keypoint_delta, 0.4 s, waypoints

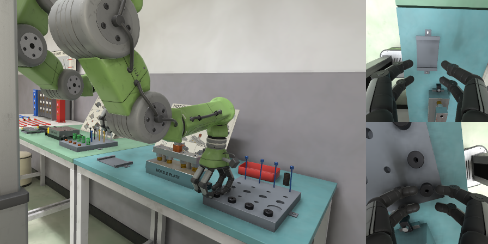R 108 302 698, 0 100 0, -82 0 -58, 29, tips 18 -23 130, 18 22 130, -18 22 130, -18 -22 130. L -291 170 1043, 0 100 0, 63 0 78, 54, tips 18 35 147, 18 -35 147, -18 -35 147, -18 35 146. Base. Camera 299, 1 12 99, 100 -6 0

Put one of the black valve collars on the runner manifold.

R500501500491500493510500507t500506500i500494500m500494500r500505500 L500500500503499504497500497t500500500i500500500m500500500r500500500 B500500500
